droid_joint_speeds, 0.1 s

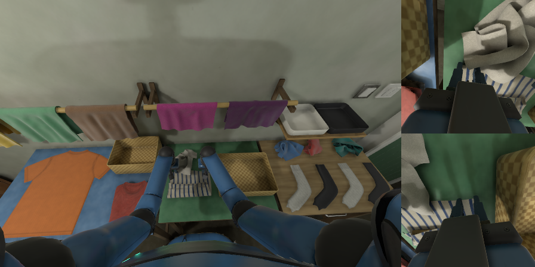R joints -20 16 69 -1 -82 21, 515 -59 803, 6 1 -100, 0 -100 -1, 27. L joints -9 13 73 -1 -83 9, 522 144 803, 6 0 -100, 0 -100 0, 27. Torso joints 765. Base. Head -3 52. Camera 106 -4 1684, 62 -3 -78, -5 -100 0

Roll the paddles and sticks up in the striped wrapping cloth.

[-0.01, 0.06, -0.13, -0.02, 0.01, -0.03, 0.72, 0.00, 0.01, -0.07, 0.00, 0.06, 0.00, 0.72, 0.000, 0.000, 0.000, 0.00, 0.00, 0.00]
